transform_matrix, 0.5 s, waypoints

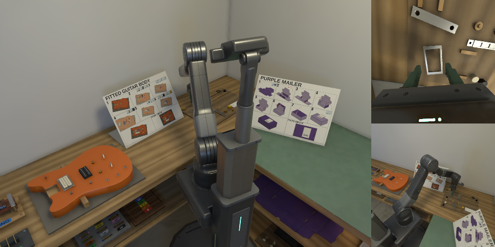R 596 -194 923, 0 0 -100, -84 -55 0, 57. Base. Camera -783 451 1869, 75 -31 -59, -40 -91 -4
matrix: 0.545 -0.838 0.002 0.596 -0.838 -0.545 -0.002 -0.194 0.002 0.000 -1.000 0.923; gripper: 0.057
base: 0.000 0.000 0.000

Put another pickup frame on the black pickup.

matrix: 0.545 -0.838 0.002 0.595 -0.838 -0.545 -0.002 -0.195 0.002 0.000 -1.000 0.881
